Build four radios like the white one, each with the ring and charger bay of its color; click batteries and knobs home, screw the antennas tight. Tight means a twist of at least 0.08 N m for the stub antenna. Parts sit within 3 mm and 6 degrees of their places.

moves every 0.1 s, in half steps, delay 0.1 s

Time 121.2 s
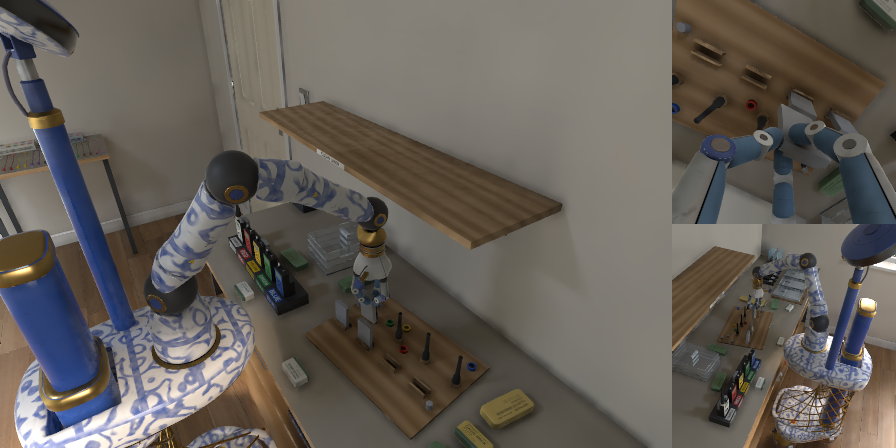C531 R516676455504600501440501580009t500490645i513506646m488506646e451577420

R424476581501504504500
R424478581
R421480584502504503500i472488481m527488481
R422482582
R422482582501504504500
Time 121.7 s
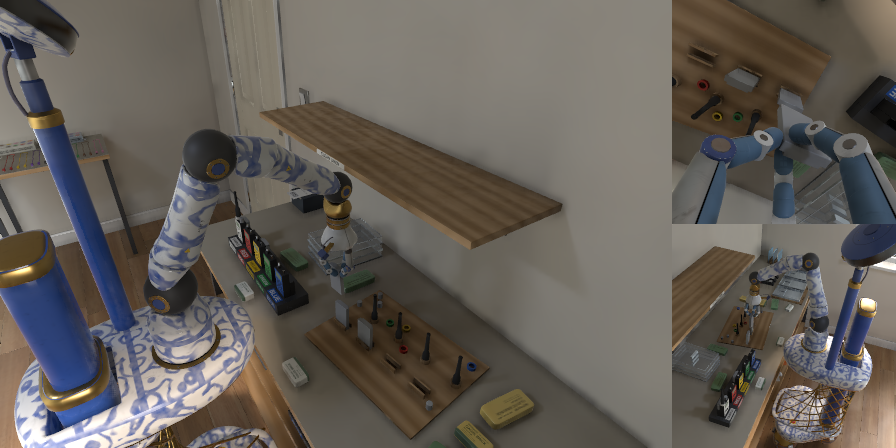C531 R495671477502600501443500582009t500491645i513506646m488507646e440570429

R422482582
R422484582502502503500
R422486582502502503500
R422486582502504503500
R422486582502504503500
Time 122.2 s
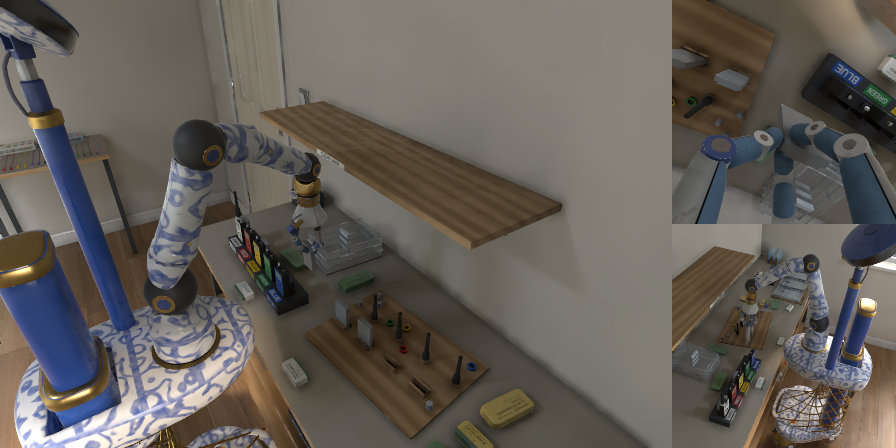C531 R475667498500600502445499584009t500491645i513507646m488507646e433568437

R422488582502504503500
R422494582504504505500
R424500581
R427510576502502503500
R440522563504502502500t500516491i472488481m528489481e523518538
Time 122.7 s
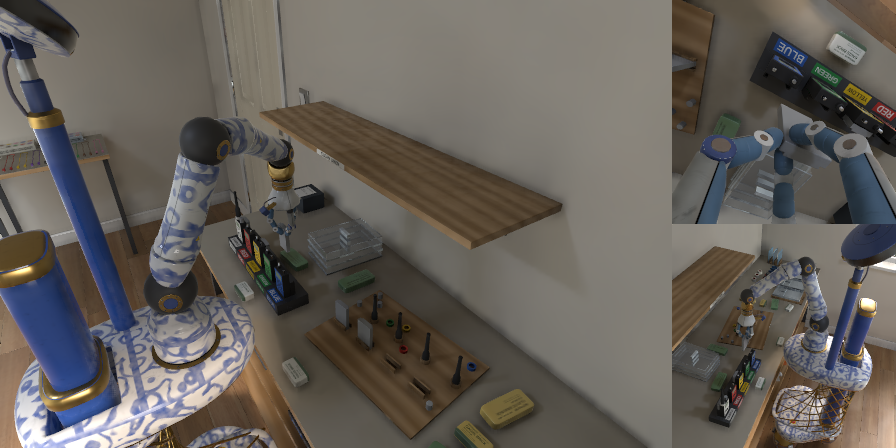C531 R455665520498600503448496585009t500491645i513507646m488507646e433570445

R458532546
R476538527
R486540514501500502500
R495530504
R500512500
